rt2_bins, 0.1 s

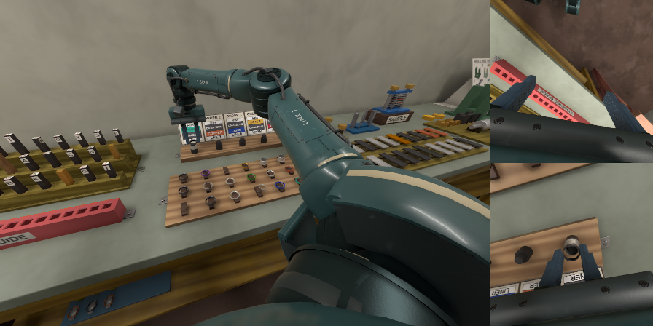R 602 -338 53, 0 0 -100, 51 86 0, 27. L 427 196 207, 0 0 -100, 0 100 0, 110. Base. Head -48 35. Camera 89 -65 332, 55 -60 -57, -74 -67 0

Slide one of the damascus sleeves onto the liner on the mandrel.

0 128 128 126 128 128 128 197 128 128 128 128 128 128 0 128 128 128 128 128
